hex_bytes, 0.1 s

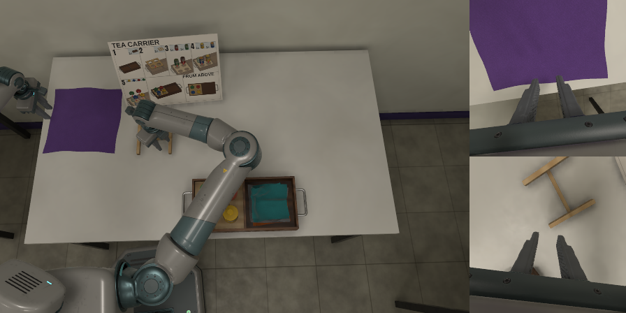R -277 1279 484, 0 100 -1, 61 0 79, 35. L -770 1334 641, 0 100 0, 1 0 -100, 33. Base. Camera 1417, 0 95 32, 100 0 0

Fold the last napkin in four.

9257FE8377FB7F675FB9D800800800800800800BE1800800800
